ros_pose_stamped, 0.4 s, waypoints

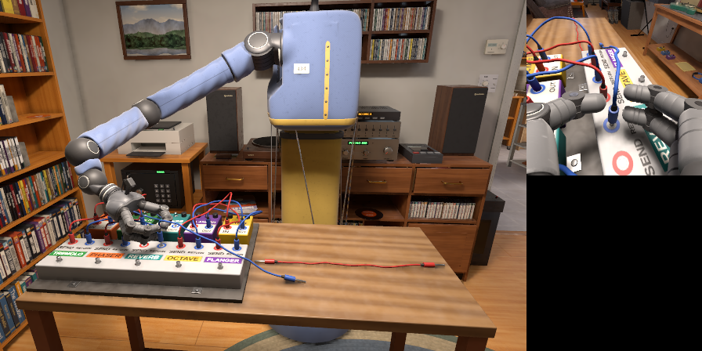R 803 -425 109, 25 87 -42, 96 -27 0, 20, tips 0 -22 159, 15 20 160, -15 21 160. Base. Camera 1542 -36 537, -94 -13 -33, -13 99 -1
pose: {position: {x: 0.8029, y: -0.4255, z: 0.1093}, orientation: {x: -0.672, y: -0.510, z: -0.429, w: 0.323}}
gripper: {position: 0.0198}
thumb: {thumb_x: 0.0000, thumb_y: -0.0216, thumb_z: 0.1586}
index: {index_x: 0.0152, index_y: 0.0201, index_z: 0.1598}
middle: {middle_x: -0.0152, middle_y: 0.0214, middle_z: 0.1601}
base: {forward: 0.0000, left: 0.0000, turn_left: 0.000}

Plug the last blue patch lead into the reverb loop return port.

pose: {position: {x: 0.8034, y: -0.4253, z: 0.1106}, orientation: {x: -0.671, y: -0.510, z: -0.430, w: 0.324}}
gripper: {position: 0.0113}
thumb: {thumb_x: 0.0000, thumb_y: -0.0172, thumb_z: 0.1587}
index: {index_x: 0.0152, index_y: 0.0156, index_z: 0.1598}
middle: {middle_x: -0.0152, middle_y: 0.0153, middle_z: 0.1600}
base: {forward: 0.0000, left: 0.0000, turn_left: -0.001}
